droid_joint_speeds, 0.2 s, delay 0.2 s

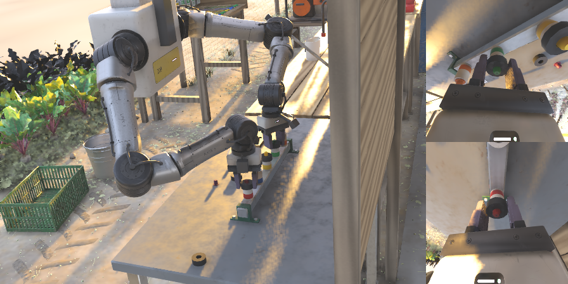R joints 24 44 -40 115 50 -101 128, 417 -258 102, 0 1 -100, 99 14 0, 38. L joints 79 19 -112 102 74 -68 -134, 432 27 102, 0 0 -100, -68 -73 0, 37. Torso joints 424. Camera 855 -1532 837, -35 85 -40, 94 33 -12

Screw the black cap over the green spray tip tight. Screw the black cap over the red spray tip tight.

[-0.01, 0.00, 0.01, 0.00, -0.01, -0.01, 0.08, 0.46, 0.00, 0.00, 0.00, 0.00, 0.00, 0.00, -0.12, 0.46, 0.000]
